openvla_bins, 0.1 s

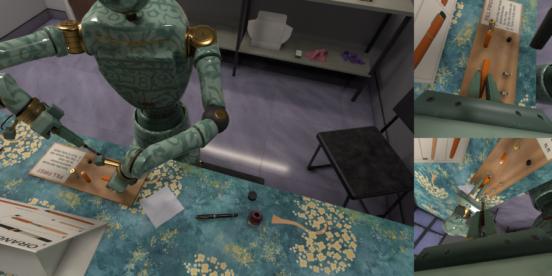R -371 9 708, 55 57 61, -51 -36 78, 8. L -312 143 822, -60 37 71, 27 -74 61, 13. Base. Camera 1563, 3 -61 -79

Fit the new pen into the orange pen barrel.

131 130 128 124 123 124 15 131 124 126 131 111 138 1 128 128 128
